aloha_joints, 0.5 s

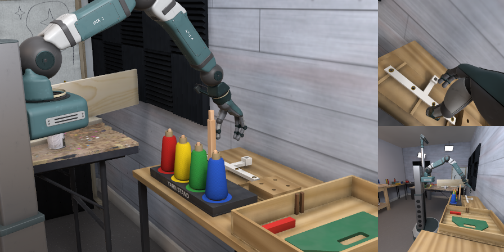R joints 14 56 87 11 3, 666 -128 137, -17 7 -98, 95 -27 -18, 62, tips 15 8 125, 24 85 126, 6 85 125. Torso joints 800. Base. Camera -571 -1180 612, 68 68 -26, 70 -71 -3
[0.236, 0.974, 1.521, 0.186, 0.048, 0.64, 0.015, 0.008, 0.125, 0.024, 0.085, 0.126, 0.006, 0.085, 0.125, 0.800, 0.000, 0.000, 0.000]

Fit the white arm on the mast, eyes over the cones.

[0.234, 1.350, 0.911, 0.442, 0.033, 0.64, 0.015, 0.008, 0.125, 0.024, 0.086, 0.125, 0.006, 0.085, 0.125, 0.800, 0.000, 0.000, 0.000]
